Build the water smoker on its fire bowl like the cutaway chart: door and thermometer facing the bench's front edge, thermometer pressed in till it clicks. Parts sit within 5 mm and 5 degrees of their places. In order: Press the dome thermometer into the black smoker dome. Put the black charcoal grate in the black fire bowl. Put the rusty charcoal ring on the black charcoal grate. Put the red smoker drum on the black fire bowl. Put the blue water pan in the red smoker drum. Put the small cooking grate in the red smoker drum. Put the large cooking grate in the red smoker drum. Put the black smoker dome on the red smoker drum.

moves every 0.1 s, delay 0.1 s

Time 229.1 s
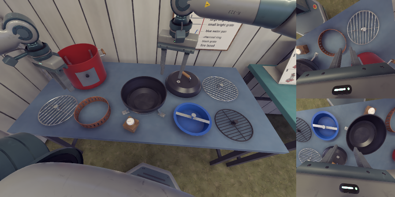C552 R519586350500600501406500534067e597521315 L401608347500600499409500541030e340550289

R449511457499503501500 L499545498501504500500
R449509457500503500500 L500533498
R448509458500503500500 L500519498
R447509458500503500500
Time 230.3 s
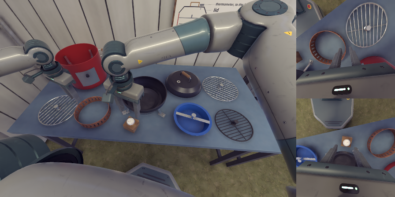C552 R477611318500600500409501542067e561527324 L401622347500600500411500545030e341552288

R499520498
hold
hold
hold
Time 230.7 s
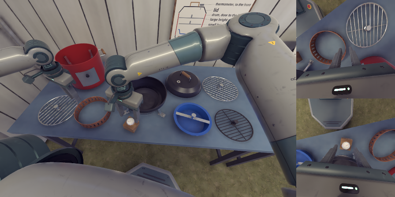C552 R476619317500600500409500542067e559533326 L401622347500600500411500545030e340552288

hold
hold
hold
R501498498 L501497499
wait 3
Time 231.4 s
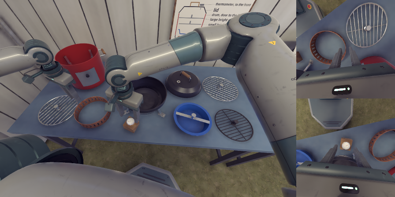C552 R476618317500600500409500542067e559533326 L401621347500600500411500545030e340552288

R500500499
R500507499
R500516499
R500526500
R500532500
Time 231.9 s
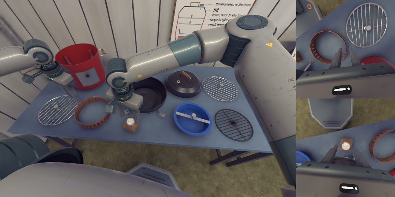C552 R476621317500600500409500542067e559534326 L401621347500600500411500545030e340552288

R500529500
R501523499
R501512499
hold
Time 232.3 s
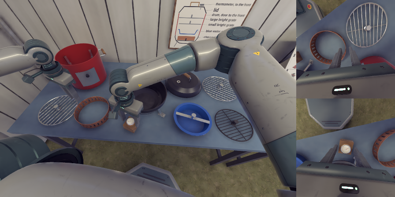C552 R476631317500600500409500542067e558542326 L401621347500600500411500545030e340552288

hold
hold
R501499499500501500460
R501500499500501500460
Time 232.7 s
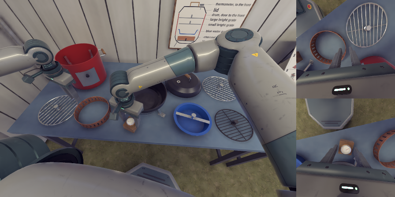C552 R476632317500600500409500542063e558542327 L401621347500600500411500545030e340552288

R501500499500500500460
R500499499501500500490
R500499499501500500490
R500499499500500500490
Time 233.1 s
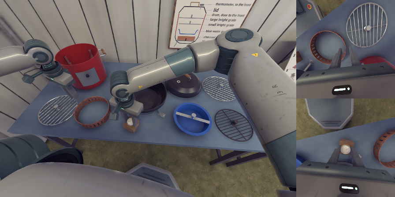C552 R476632317500600500410500543040e557542327 L401621347500600500411500545030e340552288

R501499499500500500500
hold
R501495499
R500489499
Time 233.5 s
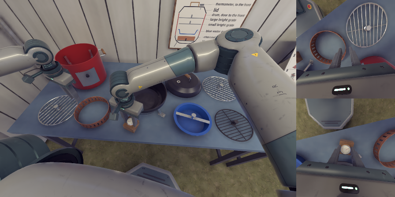C552 R476632317500600500410500543040e558542326 L401621347500600500411500545030e340552288

R500479499
R501470499
R501459499
R501447499
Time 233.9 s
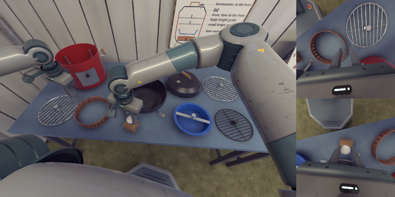C552 R476623317500600500410500543040e559536326 L401621347500600500411500545030e340552288

R501438500500501500500
R504433502500503500500
R510434508500505500500e513461491
R519439516500506500500e521465490
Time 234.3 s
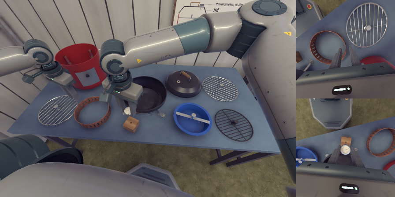C552 R477605318500600500410500544040e560527324 L401621347500600500411500545030e340552288

R529450526500507500500e529473490
R538463534500508500500
R545477541500509500500
R549489544500509500500
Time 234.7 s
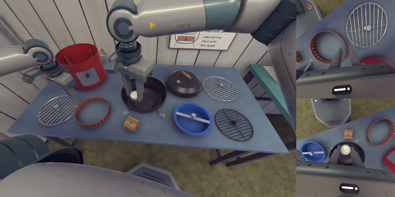C552 R486589327500600500414500552040e570517321 L401621347500600500411500545030e340552288

R550498546500509499500
R550504546500509499500
R549508546500509499500
R549511546501509500500
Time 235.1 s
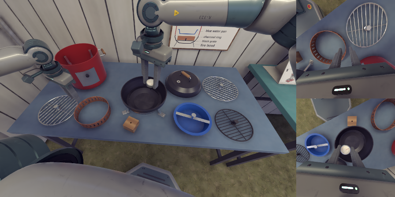C552 R502588342500600499420500560040e583519319 L401621347500600500411500545030e340552288

R549513546501509500500e526512495
R549514546501510500500
R549515545501510499500
R548515545501509499500
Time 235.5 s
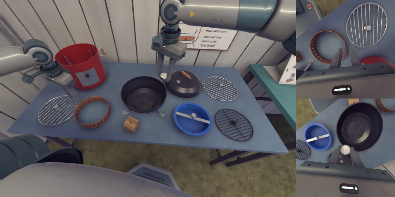C552 R518593358499600499427500569040e592523317 L401621347500600500411500545030e340552288

R548516546501508499500
R548516546501508500500
R546517544501508500500
R544517541501507500500
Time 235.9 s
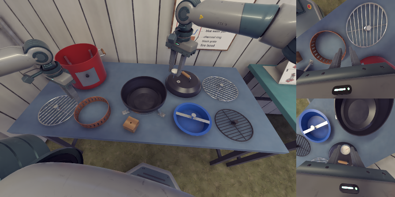C552 R536599376500600499435500576040e598530317 L401621347500600500411500545030e340552288

R536516533501505500500
R525513523501504499500
R514509513
R506505505
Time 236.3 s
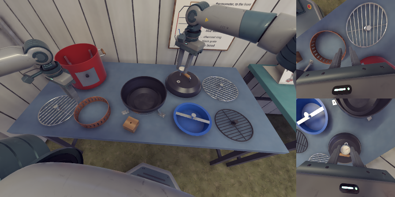C552 R546604385500600499439500580040e598534317 L401621347500600500411500545030e340552288

R502501501501500500500
hold
hold
R500506499
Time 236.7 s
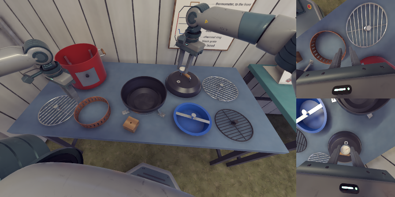C552 R547605386500600500440500580040e598535317 L401621347500600500411500545030e340552288

R499515500
R499527500
R498533500
R499530500
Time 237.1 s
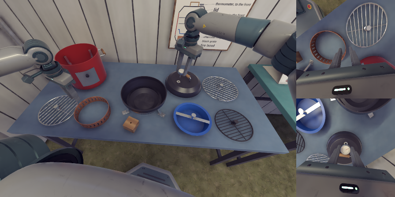C552 R546612386500600500440500580040e598539318 L401621347500600500411500545030e340552288

R499523499
R500517499
R501514498
R501513499
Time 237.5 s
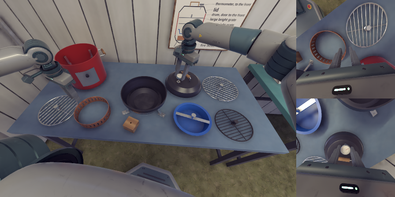C552 R546619386500600500440500580040e597542318 L401621347500600500411500545030e340552288

R501513499
R500513499
R501515499
R501514499
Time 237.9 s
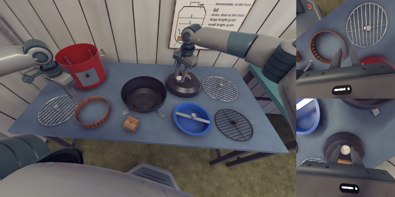C552 R546623386500600500440500580040e597545319 L401621347500600500411500545030e340552288

R501515499
R501513500500500501500
hold
hold
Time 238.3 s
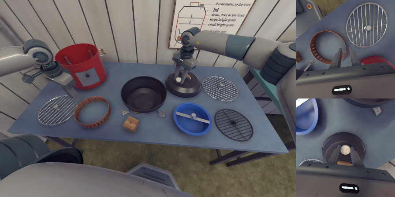C552 R546626386500600500440500580040e597547319 L401621347500600500411500545030e340552288

R501504500
R501500500
R501497499
R501496499
hold
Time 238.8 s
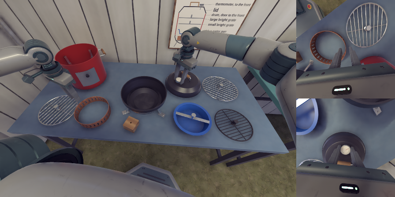C552 R546626386500600500440500580040e597547319 L401621347500600500411500545030e340552288

hold
R500496499
hold
hold
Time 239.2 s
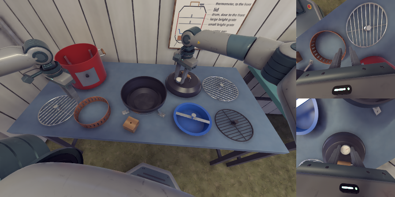C552 R546625386499600500440500580040e598547318 L401621347500600500411500545030e340552288

R500499499
R500500499500500500512
hold
hold
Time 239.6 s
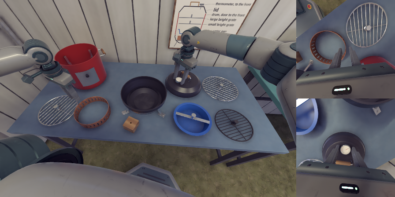C552 R546625386500600500440500580052e597547319 L401621347500600500411500545030e340552288

hold
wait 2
R501498498
R501492498
R502483497500501500500e499487500
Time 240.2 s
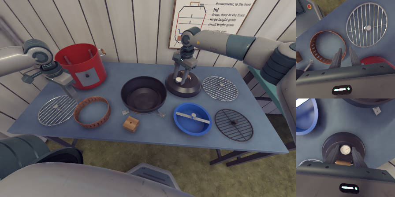C552 R546625386500600500440500580052e597547319 L401621347500600500411500545030e340552288

R504471489500505500500e507479496
R508464479500511500500e518474490
R518466466500516500500e534478482
R530474456500519500497e545481475
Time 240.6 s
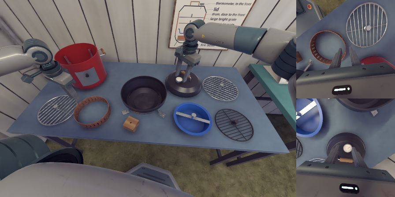C552 R548615381500600500448500585052e603538315 L401621347500600500411500545030e340552288

R541487452500521500500
R547496452499522501500
R550504453499522501500
R551506454499522501500
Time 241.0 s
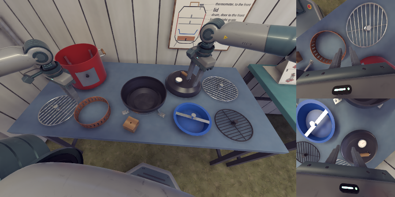C552 R562612366500600501470499595049e621535304 L401621347500600500411500545030e340552288

R552508453499522500500
R551508454499522500500
R551509453499521500500
R550509454499521500500e540504452
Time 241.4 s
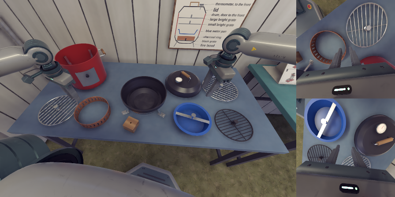C552 R577615353500600501492499600049e634536293 L401621347500600500411500545030e340552288

R550510454499521500500e538503449
R550510454499521500500e534504449
R550511453499522500500e533506445
R549511454499521500500
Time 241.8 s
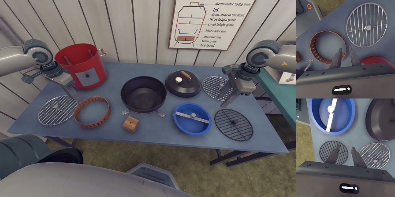C552 R593618338500600501516499599049e647538275 L400621347500600500411500545030e340552288

R546512457499520500500
R541512461499518500500
R531512470499514500500 L500499499
R521510480500510500500
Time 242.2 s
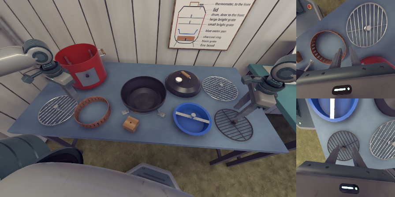C552 R610623323500600500540500592049e658541254 L400621347500600500411500545030e340552288

R511506489
hold
hold
hold
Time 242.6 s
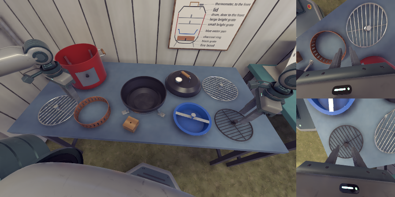C552 R612625320500600500544500590049e659543250 L400621347500600500411500545030e340552288

hold
hold
R500500500
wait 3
R500504499
R500510500
R499522501
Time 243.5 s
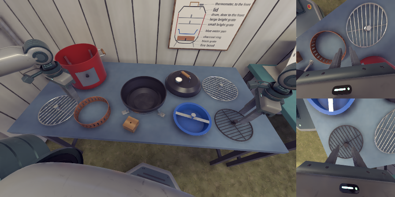C552 R612625320500600500544500590049e659543250 L400621347500600500411500545030e340552288

R499530501
R499533500e498511508
R500529500
R500522499
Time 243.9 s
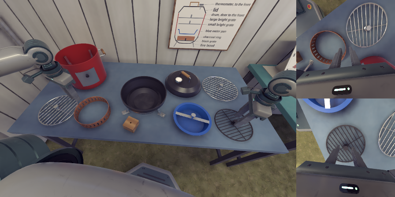C552 R612635321500600500544500590049e658547252 L400622347500600500411500545030e340552288

R500516499
hold
R500503499
hold
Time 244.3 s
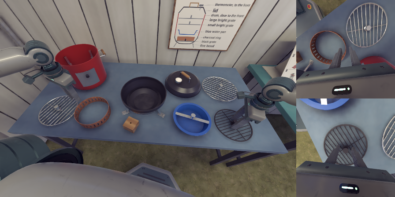C552 R612641321500600500544500590049e658549253 L400622347500600500411500545030e340552288

R500500499500500500460
R500500499500500500460
R500500499500500500460
R500499499500500500479
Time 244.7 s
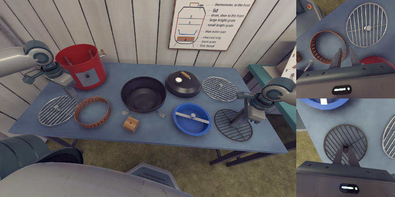C552 R612641321500600500544500590021e658549253 L400622347500600500411500545030e340552288

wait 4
R500498499
R500491499
R500481499500501500500
R495464501500502500500
R488451503500503500500
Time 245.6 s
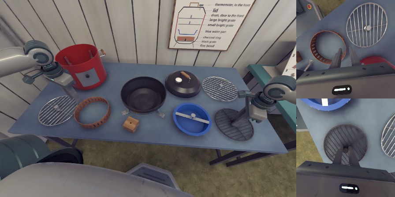C552 R612638321500600500545500589021e658549253 L400622347500600500411500545030e339552288

R474446507500503500500e492475518
R461450510500504499500
R449461514500504499500
R442469516500505500500
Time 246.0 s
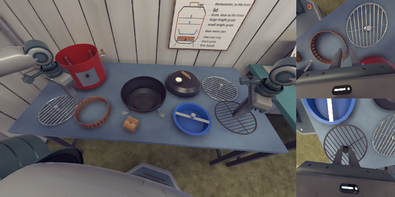C552 R601619324500600500549499587021e655539260 L400621347500600500411500545030e340552288

R437477516500505501500e472484552
R436479516500505501500e468483553
R436478516500505500500e466483552
R437476515500505500500e463483550
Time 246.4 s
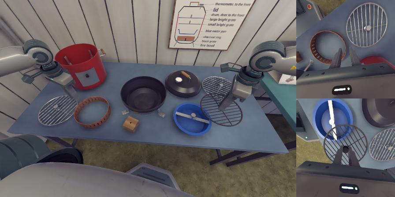C552 R580612330500600500554500584021e645533277 L400621347500600500411500545030e340552288

R437474515500505501500e460481547
R437473514500506501500
R437476514500506501500
R436479514501506500500
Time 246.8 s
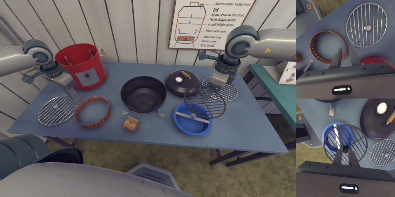C552 R561605335500600499559500581021e635528289 L400621347500600500411500545030e340552288

R435485515501505500500
R434491515501505500500e445490540
R433497516500505501500e443494538
R433502516501505501500
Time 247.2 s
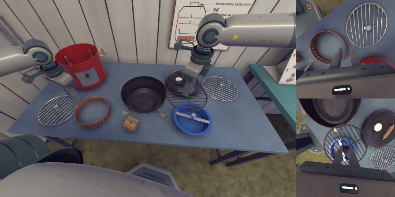C552 R539600340501600500564500577021e618524303 L401621347500600500411500545030e340552288

R434507515501505501500
R434511515501505501500
R435514515501505501500
R436516515501505500500
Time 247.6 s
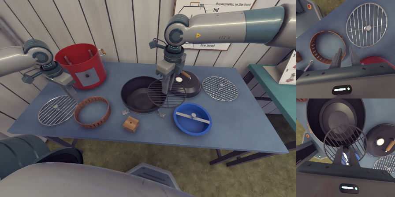C552 R514604346500600499569500572021e593525317 L401621347500600500411500545030e340552288

R440518514501504500500
R447519513501503500500
R460517510501502501500
R475513506
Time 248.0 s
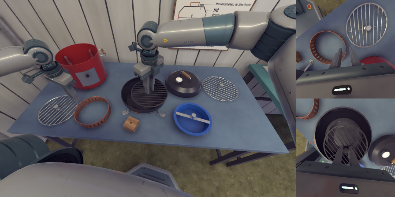C552 R497610350501600500572500570021e579528322 L401622347500600500411500545030e340552288

R488508502501501501500
hold
hold
R500499499500500500500
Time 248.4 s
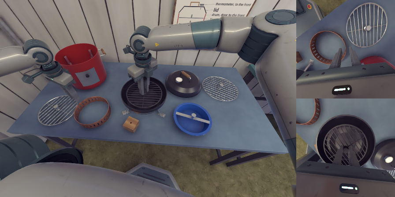C552 R492613352500600500573500569021e572531324 L401621347500600500411500545030e340552288

hold
R501498499
R501501499 L501502499
R501505499 L501506499
R501514500 L500516499
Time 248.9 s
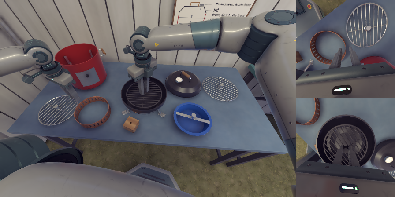C552 R493613352500600500573500569021e572531324 L401622347500600500411500545030e340552288

R500522501 L500527500
R500526500 L500533500
R500523500 L500532501
R500516499e495509502 L501525500
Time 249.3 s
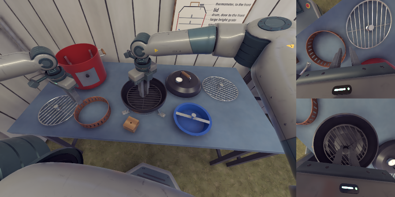C552 R492619352500600500573500569021e571536325 L401629347500600499411500545030e341552289

R501511499e497505501 L501518499
R501506499 L501511499
R501503499
hold
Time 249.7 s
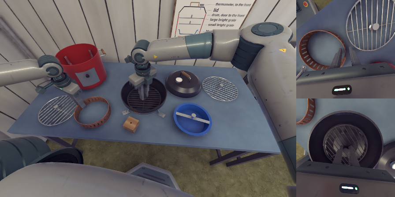C552 R492624352500600500573500569021e571538325 L401637347500600500411500545030e341551290

L500500499
R501503499500500500519 L500499499500500500470
hold
R501501499
